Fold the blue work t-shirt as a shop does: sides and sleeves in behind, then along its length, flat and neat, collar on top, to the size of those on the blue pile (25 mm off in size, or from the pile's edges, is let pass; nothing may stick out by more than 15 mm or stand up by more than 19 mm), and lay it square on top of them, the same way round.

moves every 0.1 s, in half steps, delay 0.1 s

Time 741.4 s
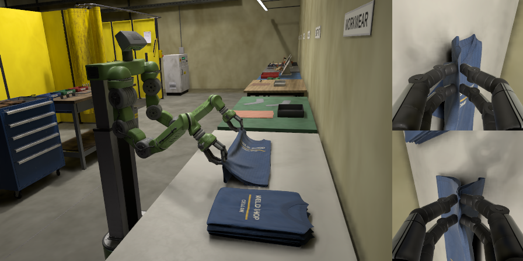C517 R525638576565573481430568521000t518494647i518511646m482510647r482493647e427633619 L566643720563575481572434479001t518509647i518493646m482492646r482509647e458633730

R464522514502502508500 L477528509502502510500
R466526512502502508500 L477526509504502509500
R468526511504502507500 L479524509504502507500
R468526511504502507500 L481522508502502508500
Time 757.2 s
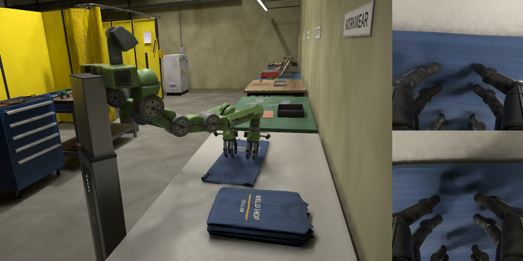C517 R572659639492600502467499406050t518467647i518533647m482533647r482467647e509596599 L543659649507600497533501594050t519533646i518467646m482467646r482533646e462607647

R496504499 L496506501
hold
R496498499
hold
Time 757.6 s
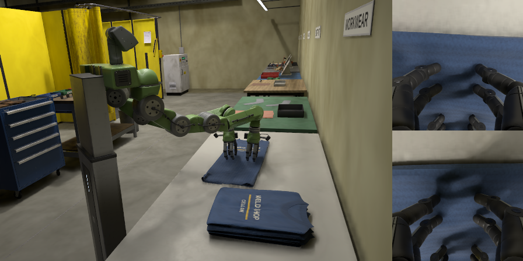C517 R571661639492600502467499406050t518467647i518533647m482533647r482467647e509596599 L543661649507600497533501594050t519533646i518467646m482467646r482533646e461607647

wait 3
R494496499
hold
hold
R496498501
hold
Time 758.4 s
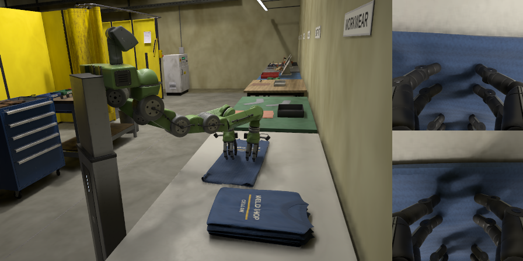C517 R571660639492600502467500406050t518467647i518533647m482533647r482467647e509597599 L543661649507600497533501594050t519533646i518467646m482467646r482533646e461607647

hold
R496500499 L498500498
R496502499 L498504498
R496504499
L496502501
